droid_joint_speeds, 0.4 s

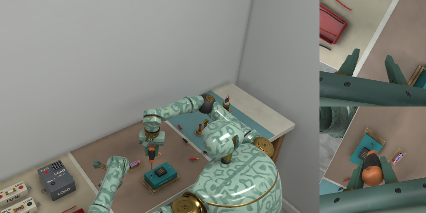R joints 124 -1 -89 81 -108 116 93, 457 70 222, 0 0 -100, 76 65 0, 33. L joints 102 68 -80 126 -138 108 32, 490 303 135, 34 5 -94, 16 -99 0, 55. Torso joints 229. Base. Camera -365 853 1373, 56 -56 -61, -70 -72 2

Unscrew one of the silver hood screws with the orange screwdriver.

[-0.14, 0.00, 0.16, 0.02, -0.27, 0.19, 2.02, 1.00, 0.00, 0.00, 0.00, 0.00, 0.00, 0.00, 0.00, 0.50, 0.001, 0.000, 0.000, 0.000]
